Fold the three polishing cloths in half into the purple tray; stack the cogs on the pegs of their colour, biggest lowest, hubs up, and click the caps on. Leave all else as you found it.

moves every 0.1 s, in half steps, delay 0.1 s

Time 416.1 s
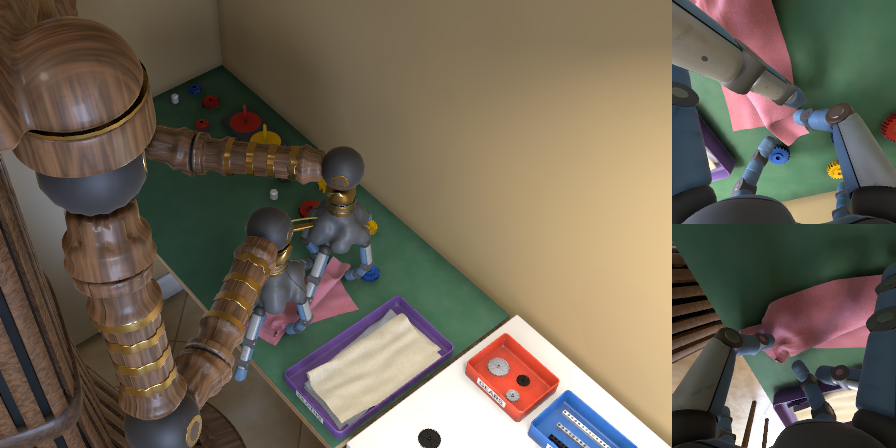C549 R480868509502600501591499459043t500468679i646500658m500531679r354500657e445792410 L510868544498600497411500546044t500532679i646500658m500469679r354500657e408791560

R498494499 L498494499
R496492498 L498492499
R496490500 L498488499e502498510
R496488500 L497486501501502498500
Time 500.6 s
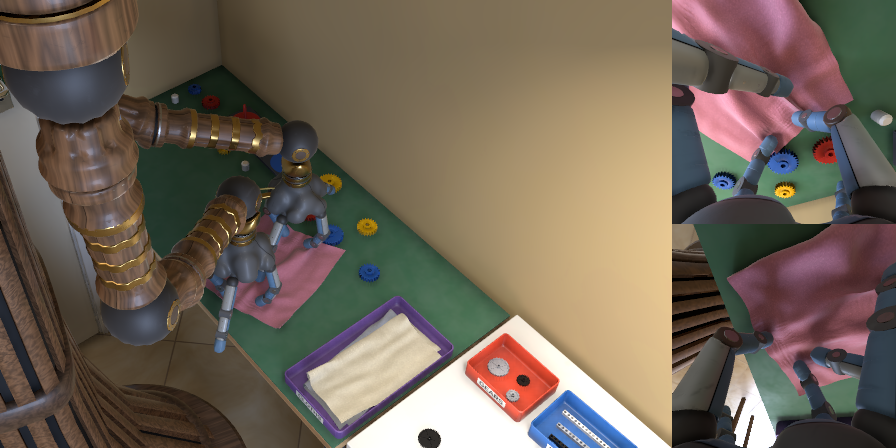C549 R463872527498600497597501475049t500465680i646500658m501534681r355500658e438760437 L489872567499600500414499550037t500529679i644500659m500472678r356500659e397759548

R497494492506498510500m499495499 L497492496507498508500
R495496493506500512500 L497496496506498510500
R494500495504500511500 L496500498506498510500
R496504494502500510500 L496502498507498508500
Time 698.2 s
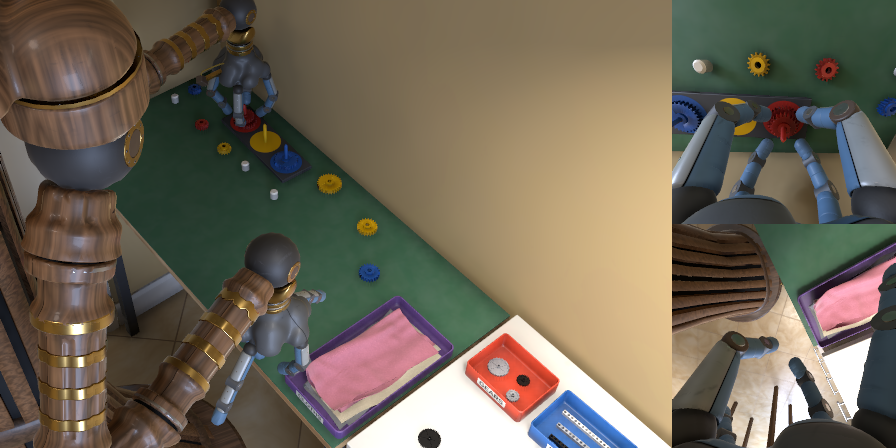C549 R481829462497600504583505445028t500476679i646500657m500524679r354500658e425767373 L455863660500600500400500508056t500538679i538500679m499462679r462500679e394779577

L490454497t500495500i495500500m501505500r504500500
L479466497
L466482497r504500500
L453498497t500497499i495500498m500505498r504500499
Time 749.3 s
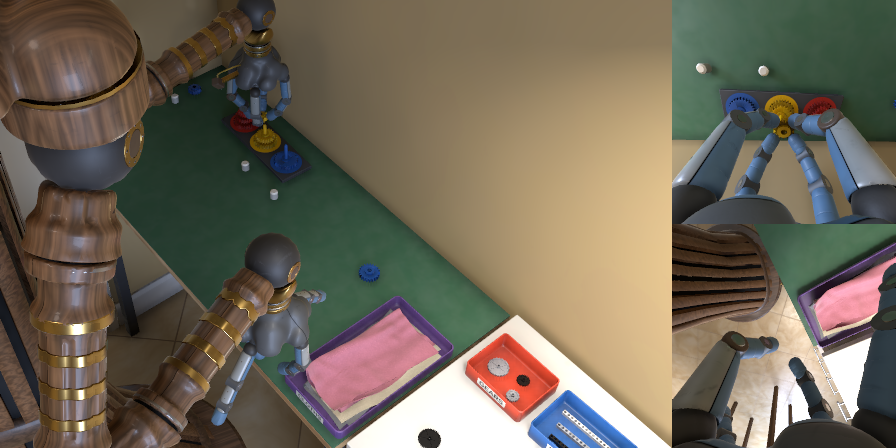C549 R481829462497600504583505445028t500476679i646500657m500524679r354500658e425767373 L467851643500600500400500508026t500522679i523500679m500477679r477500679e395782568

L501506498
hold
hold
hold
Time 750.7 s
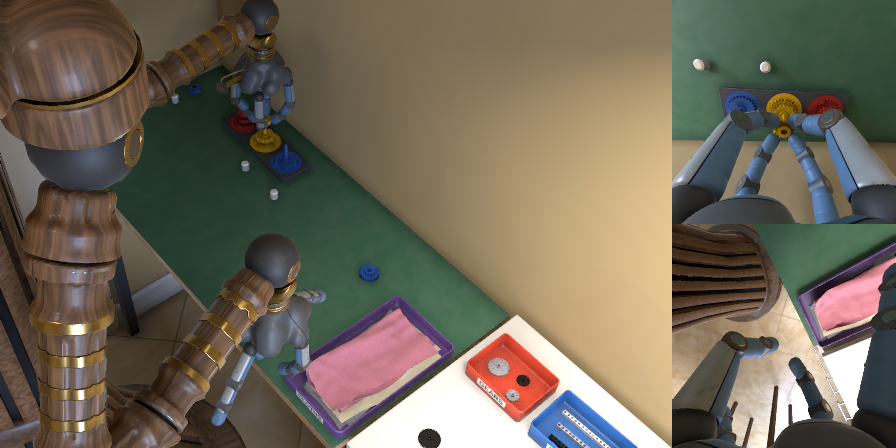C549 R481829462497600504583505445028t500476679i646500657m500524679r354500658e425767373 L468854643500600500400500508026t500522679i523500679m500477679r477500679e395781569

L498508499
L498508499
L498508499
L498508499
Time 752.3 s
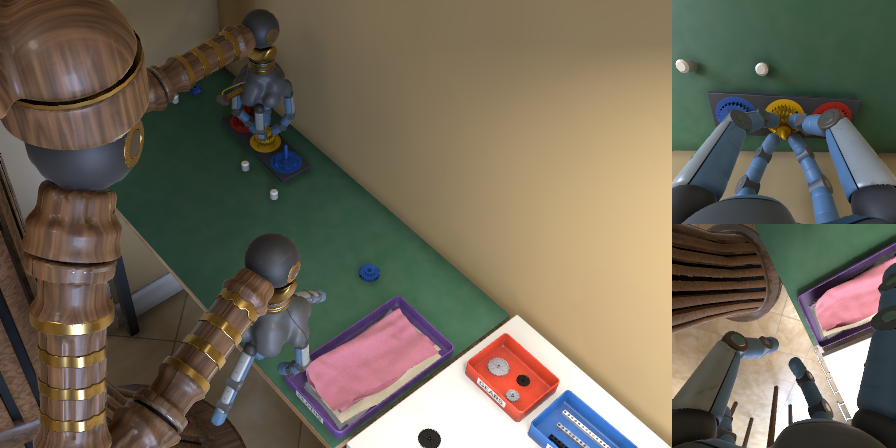C549 R481829462497600504583505445028t500476679i646500657m500524679r354500658e425767373 L468862643500600500400500508026t500522679i523500679m500477679r477500679e396781569

Lt500496498i496501498m500505498r505500498
Lt500501500i499500500m500501500r501500500
Li501500500m500499500r499500500
Lt500502500i502500500m500498500r498500500
Li502500499m500498499r498500499
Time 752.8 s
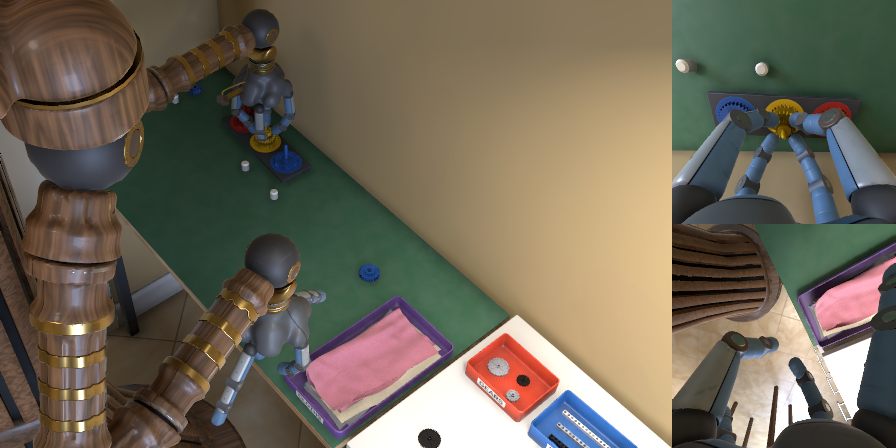C549 R481829462497600504583505445028t500476679i646500657m500524679r354500658e425767373 L468862643500600500400500508029t500524679i524501680m500476679r475500680e396781569

Lt500503500i503500500m500497500r497500500
Lt500508500i508500500m500492500r492500500
Lt500508500i509500500
hold
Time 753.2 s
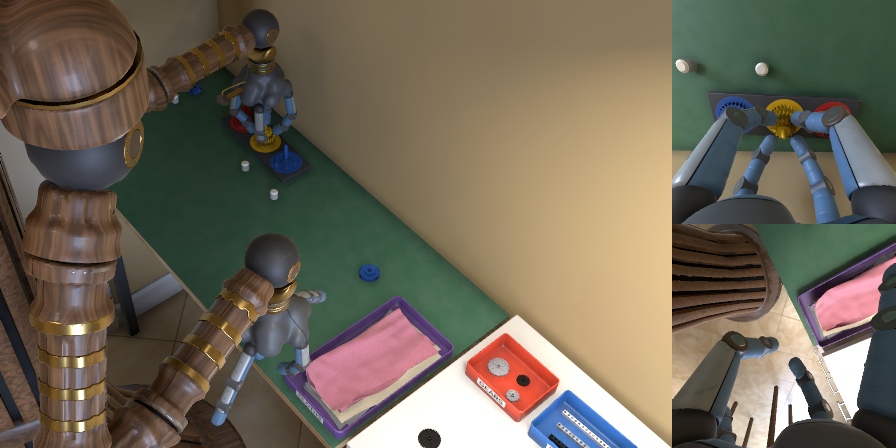C549 R481829462497600504583505445028t500476679i646500657m500524679r354500658e425767373 L468862643500600500400500508036t500528679i527501679m500472679r472500679e396781569

hold
hold
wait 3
L498488499
L498472499
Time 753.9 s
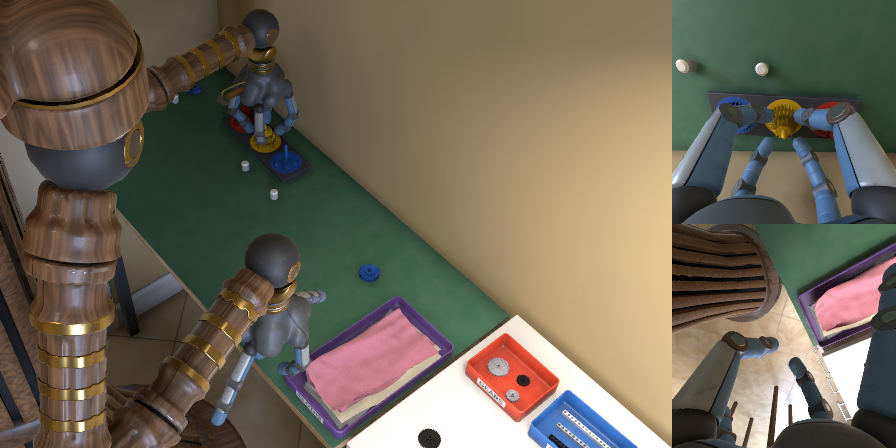C549 R481829462497600504583505445028t500476679i646500657m500524679r354500658e425767373 L468862643500600500400500508047t500533679i534501679m500467679r466500679e396781569

L503458493t500505500i504499500m500495500r495500500
L509452482t500506500i506499500m500494500r494500500
L517460468
L530476452m500497500
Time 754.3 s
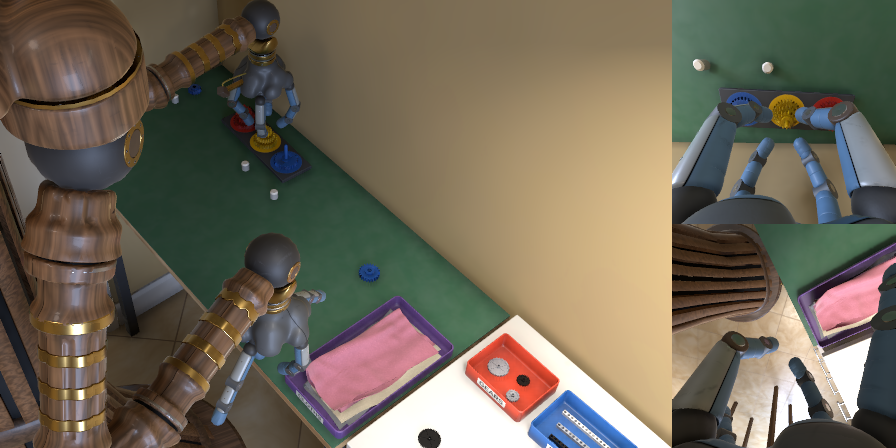C549 R481829462497600504583505445028t500476679i646500657m500524679r354500658e425767373 L469856642500600500400500508052t500536679i536500679m500465679r464500679e396782567

L537490440i501500500
L537496436
L538498434
L538500434
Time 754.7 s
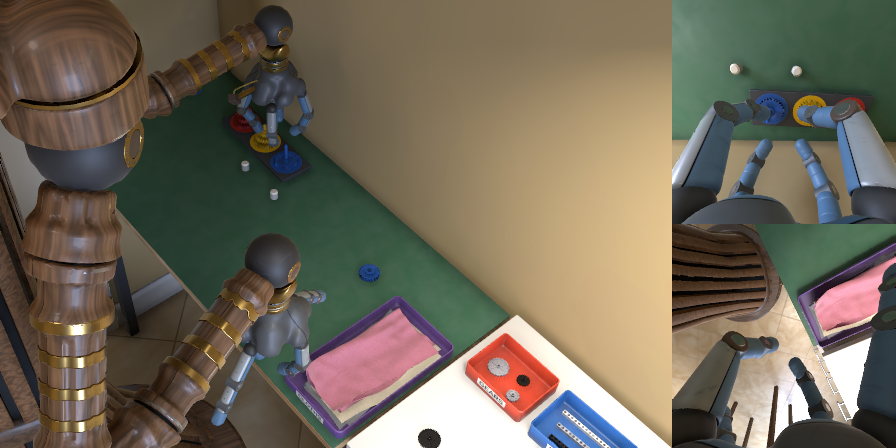C549 R481829462497600504583505445028t500476679i646500657m500524679r354500658e425767373 L477851629500600500400500508059t500539679i540500679m500461679r461500679e397782563

L538500434
L538500434
L538502434
L537504436
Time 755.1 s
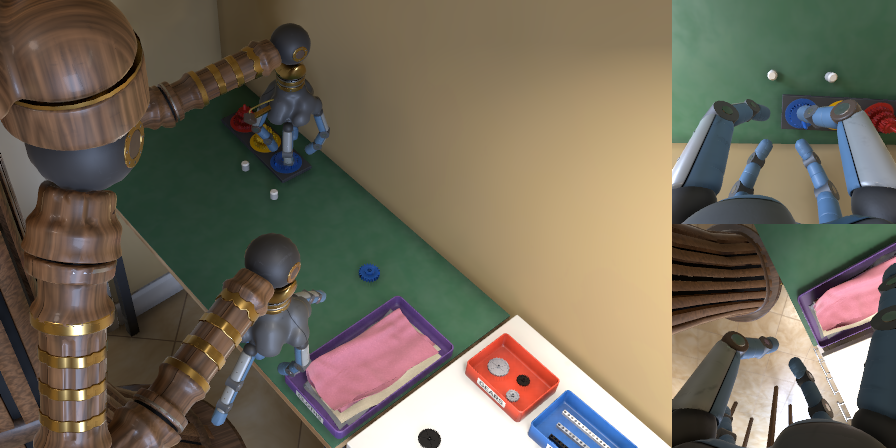C549 R481829462497600504583505445028t500476679i646500657m500524679r354500658e425767373 L486851614500600500400500508059t500539679i540500679m500460679r461500679e398783559

L537504436
L538502434
L538502434
L538502434
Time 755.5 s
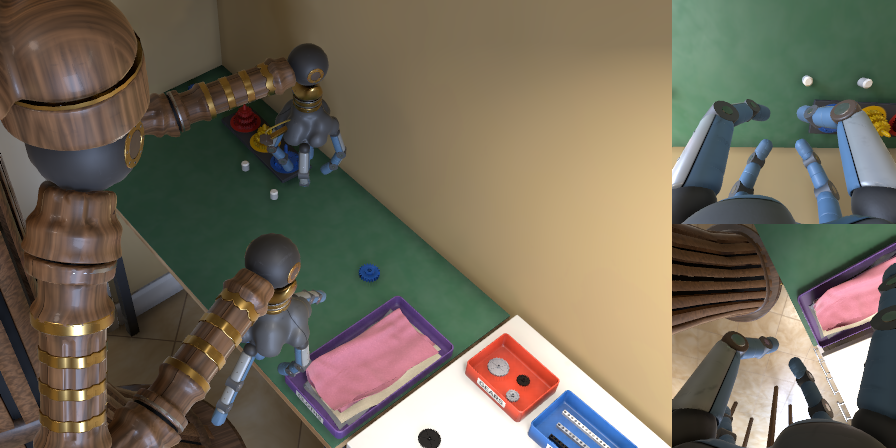C549 R481829462497600504583505445028t500476679i646500657m500524679r354500658e425767373 L495852600500600500400500508059t500539679i540500679m500460679r461500679e400783558

L537502436e516496517
L537502436e519494520
L537502438e524494514
L540502435
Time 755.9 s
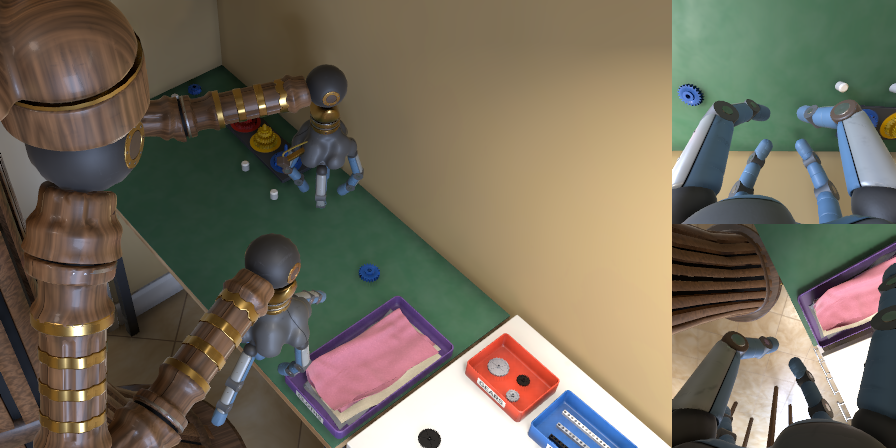C549 R481829462497600504583505445028t500476679i646500657m500524679r354500658e425767373 L504853585499600501400499508059t500539679i540500679m500460679r461500679e403782560

L537504436
L537502436
L537502436
L537502436
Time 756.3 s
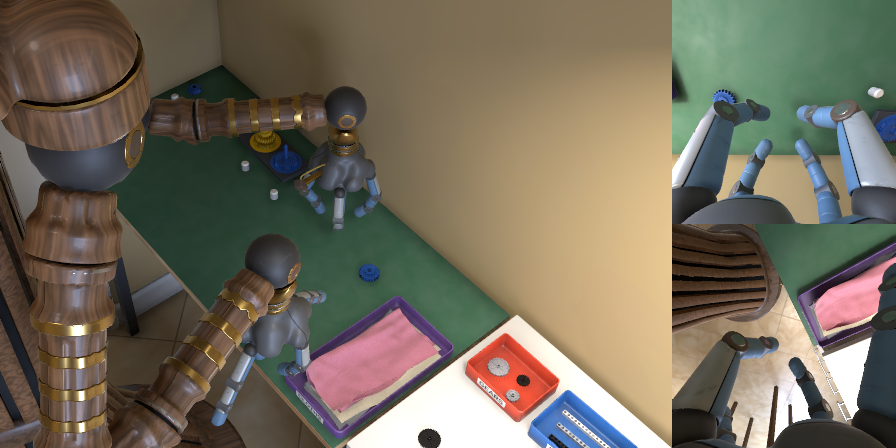C549 R481829462497600504583505445028t500476679i646500657m500524679r354500658e425767373 L513854570500600501400499508059t500539679i540500679m500460679r461500679e409780563

L537506436
L537512438
L532522442
L530530448498500499500
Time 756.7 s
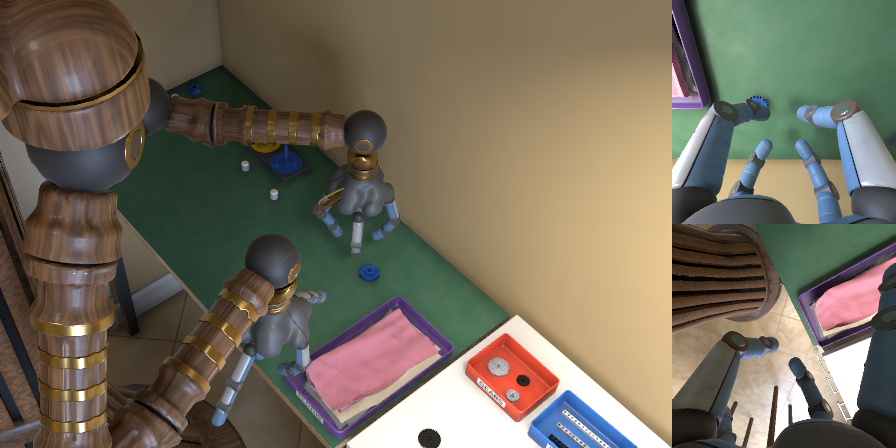C549 R481829462497600504583505445028t500476679i646500657m500524679r354500658e425767373 L522856556499600501400499508059t500539679i540500679m500460679r461500679e419777564

L524538458
L512544475
L503542490
L498532499
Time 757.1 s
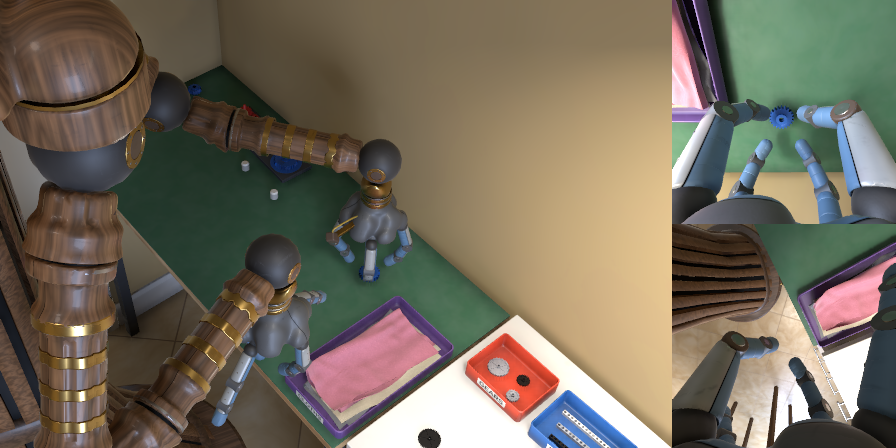C549 R481829461497600504583505445028t500476679i646500657m500524679r354500658e425767373 L528865546499600501400499508059t500539679i540500679m500460679r461500679e427775564

L497522501
L497516501
L497512501
L499510502
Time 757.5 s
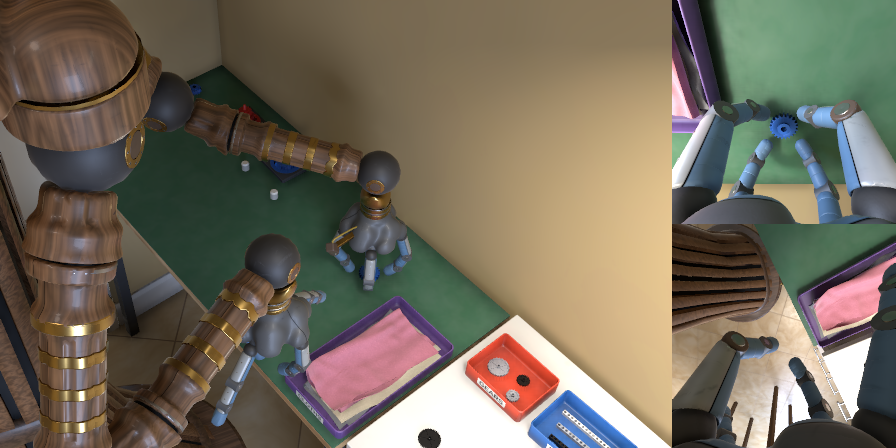C549 R481829462497600504583505445028t500476679i646500657m500524679r354500658e425767373 L528871546499600500400499508059t500539679i540500679m500460679r461500679e429774563

L497506501
L497504501
hold
hold
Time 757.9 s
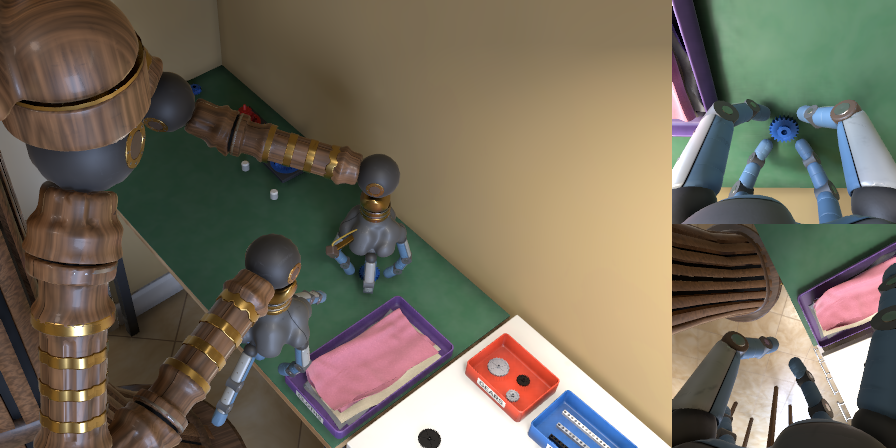C549 R481829461497600504583505445028t500476679i646500657m500524679r354500658e425767373 L528873546500600500400500508059t500539679i540500679m500461679r461500679e429774563

Lr499500500
hold
hold
L497500501
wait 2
Lt500494500i495500500m500505500r505500500
hold
Lt500494500i494500500m500506500r506500500
Lt500494500i494500500m500506500r506500500
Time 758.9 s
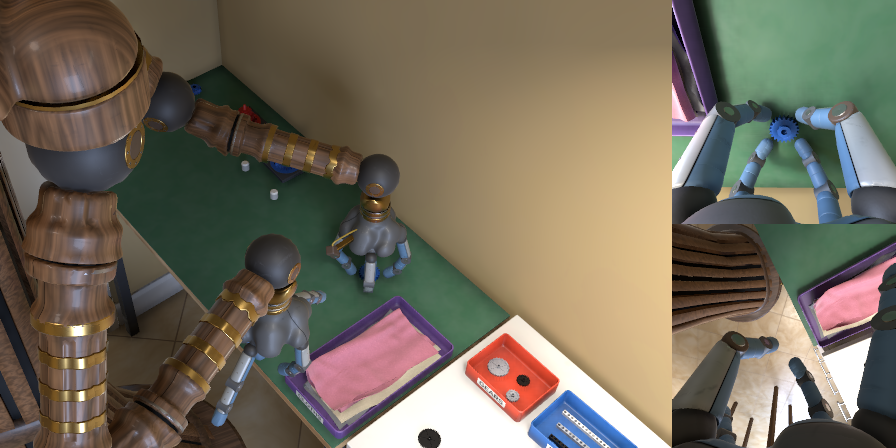C549 R481829461497600504583505445028t500476679i646500657m500524679r354500658e425767373 L528873546500600500400500508052t500535679i537500679m500463679r463500679e429774563

Lt500494500i494500500m500506500r506500500
Lt500494500i494500500m500507500r506500500
Lt500494499i494500499m500507499r506500499
Lt500499499i499500499m500507499r501500499
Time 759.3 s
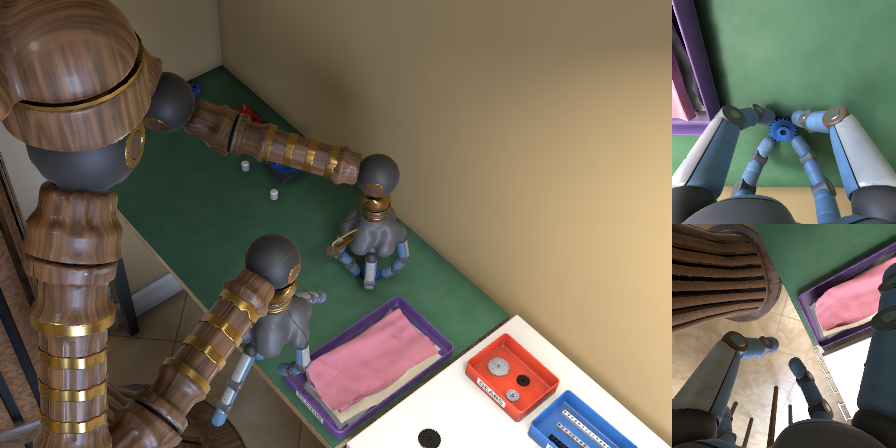C549 R481829461497600504583505445028t500476679i646500657m500524679r354500658e425767373 L528873546500600500400500508043t500529679i531500679m500467680r469500679e429774563

Lt500496498i495500498m500506497r505500498
Lt500493497i491500496m500511495r510500496
Lt500490496i486500494m500515493r514500494
Lr514500494
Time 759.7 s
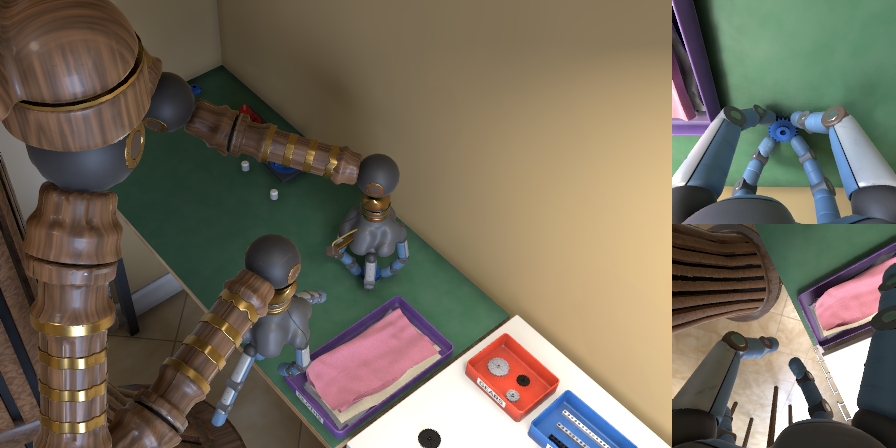C549 R481829461497600504583505445028t500476679i646500657m500524679r354500658e425767373 L528873546500600500400500508038t500527679i529500679m500469679r471500679e429774563

hold
Lt500491496i487501494
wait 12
L496484503
L493464505
L490450517e483506512
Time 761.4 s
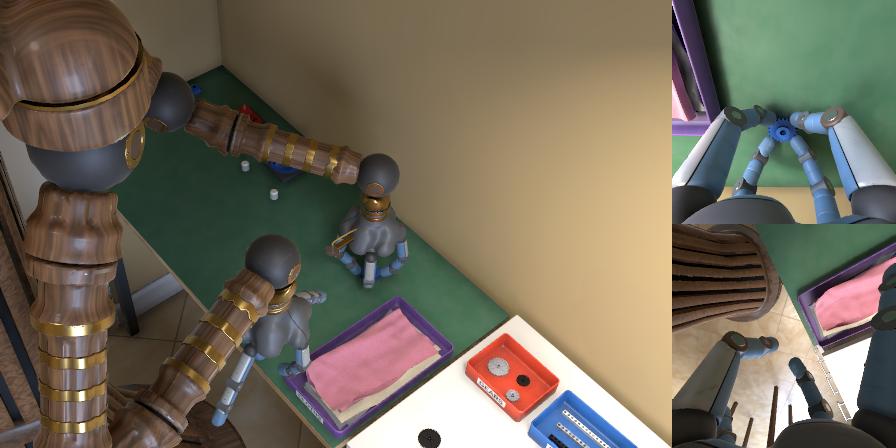C549 R481829461497600504583505445028t500476679i646500657m500524679r354500658e425767373 L528871546500600500400500508037t500526679i528500679m500469679r472500679e428774563

L483446527e478506514
L475448539
L470456548i487500494r513502494
L468466553
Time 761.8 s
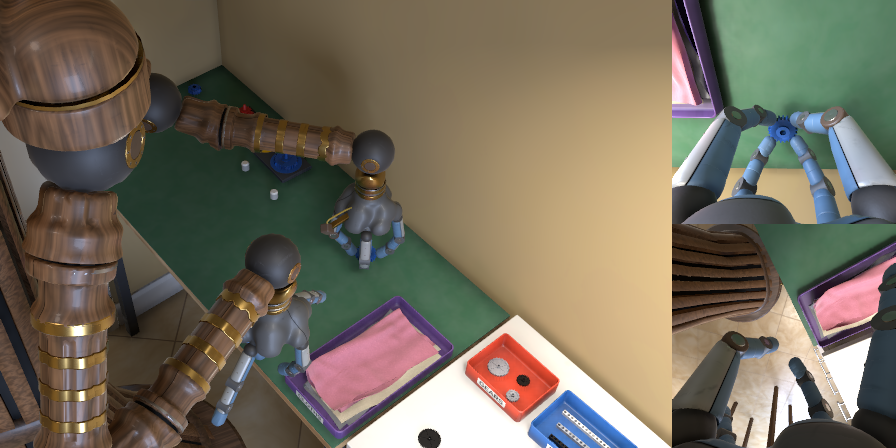C549 R481829462497600504583505445028t500476679i646500657m500524679r354500658e425767373 L524860552500600500400500508037t500526679i528500679m500469679r472500679e421776565

L465474559
L462484561
L463490564
L461494563
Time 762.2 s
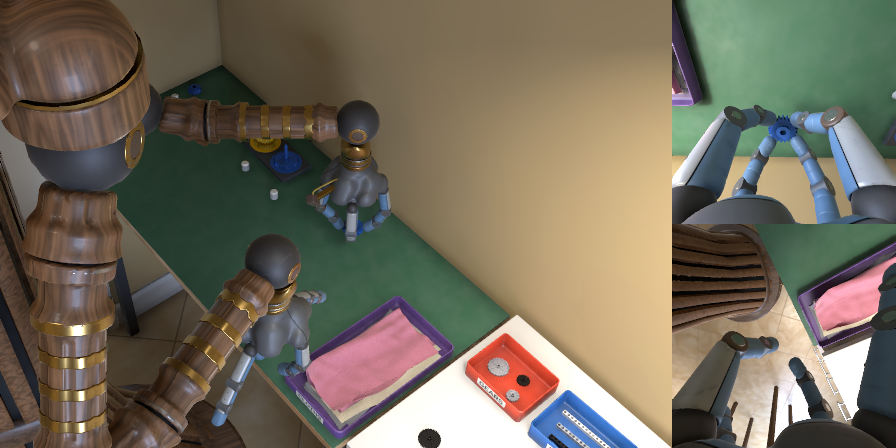C549 R481829462497600504583505445028t500476679i646500657m500524679r354500658e425767373 L517854564500600500400500508037t500526679i528500679m500469679r472500679e413779564

L460494565
L461496563
L461496563
L461494563
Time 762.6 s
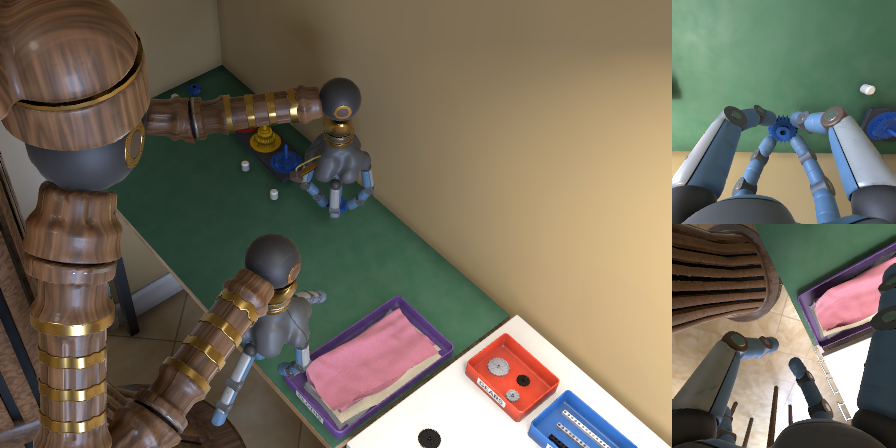C549 R481829462497600504583505445028t500476679i646500657m500524679r354500658e425767373 L509853578500600499400500508037t500526679i528500679m500469679r472500679e406781561

L463494564
L461496563
L461494563502500501500
L462494561
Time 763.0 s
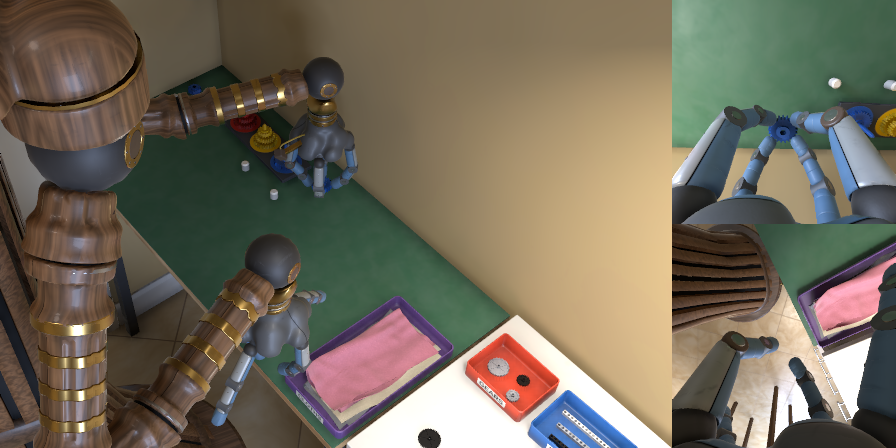C549 R481829462497600504583505445028t500476679i646500657m500524679r354500658e425767373 L501852593500600500400500508037t500526679i528500679m500469679r472500679e402782560

L461496563
L461496563
L461494563
L462496561
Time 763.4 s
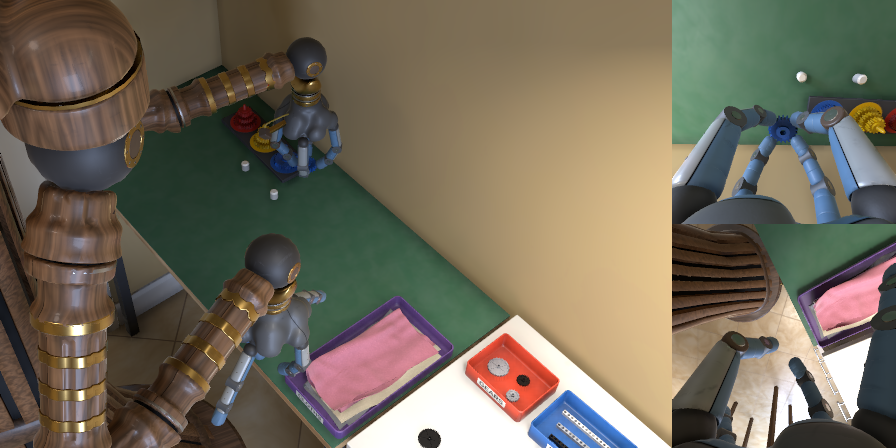C549 R481829462497600504583505445028t500476679i646500657m500524679r354500658e425767373 L492851607500600500400500508037t500526679i528500679m500469679r472500679e399782560

L463498562e492498521
L465500559
L466502552
L476502535
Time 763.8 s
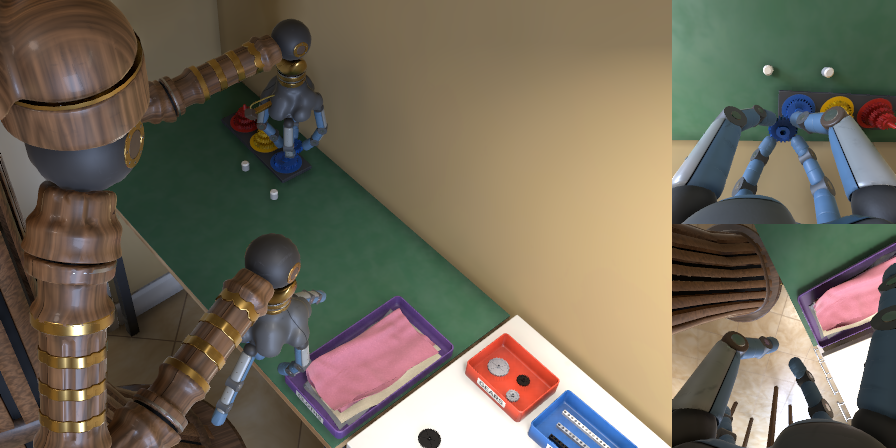C549 R481829462497600504583505445028t500476679i646500657m500524679r354500658e425767373 L484851621500600500400500508037t500526679i528500679m500469679r472500679e398782563

L484500524
L490502511
L496504503
L498504499
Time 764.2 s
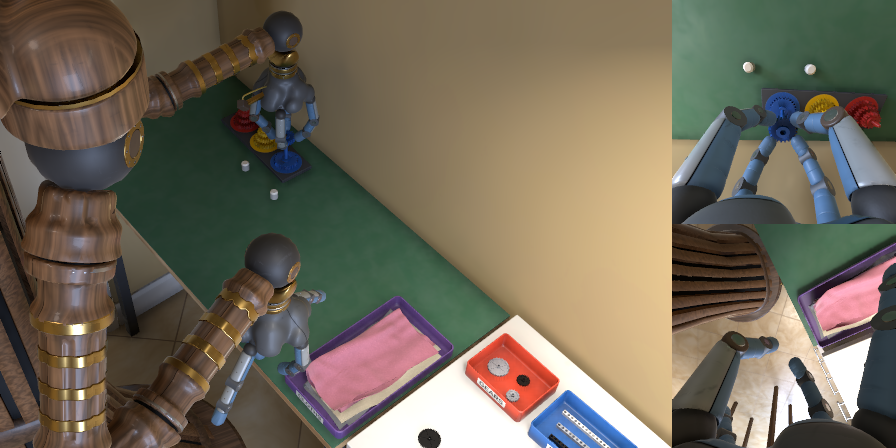C549 R481829462497600504583505445028t500476679i646500657m500524679r354500658e425767373 L481852627500600500400500508037t500526679i528500679m500469679r472500679e397782565

hold
hold
hold
L499498497
hold
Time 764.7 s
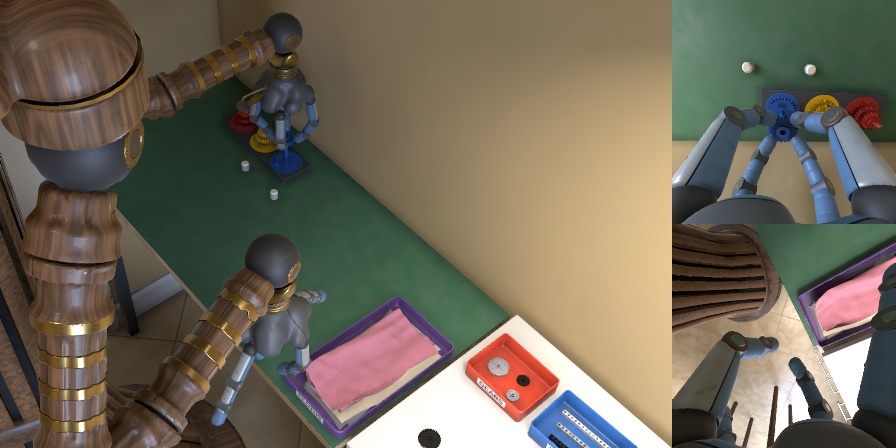C549 R481829462497600504583505445028t500476679i646500657m500524679r354500658e425767373 L481853627500600500400500508037t500526679i528500679m500469679r472500679e397782564

L499500497
hold
L499504497
L498506499
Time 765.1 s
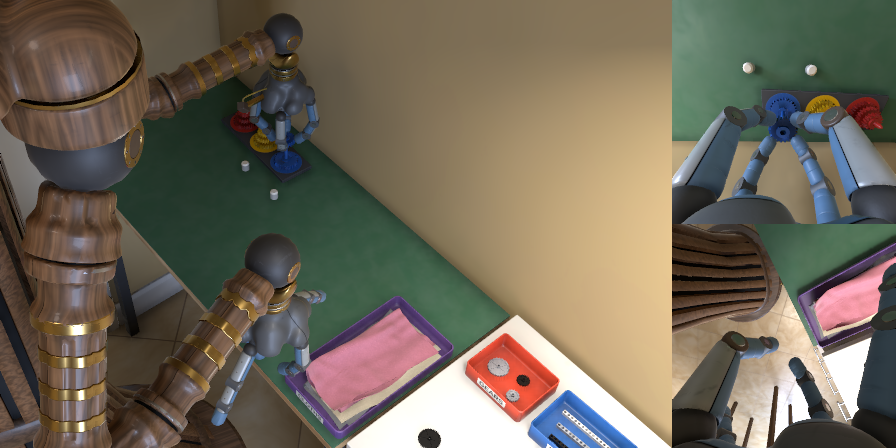C549 R481829462497600504583505445028t500476679i646500657m500524679r354500658e425767373 L481853626500600500400500508037t500526679i528500679m500469679r472500679e397782564

L498508499
L498510499
L498510499
L498508499m499514494r513500494
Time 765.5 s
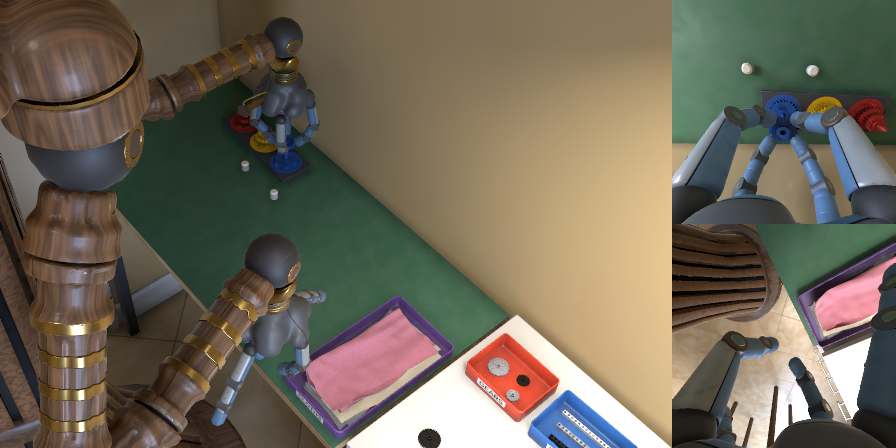C549 R481829462497600504583505445028t500476679i646500657m500524679r354500658e425767373 L481855626500600500400500508037t500526679i528500679m500469679r472500679e397782564

L498508499
L498508499
L498508499
L498508499
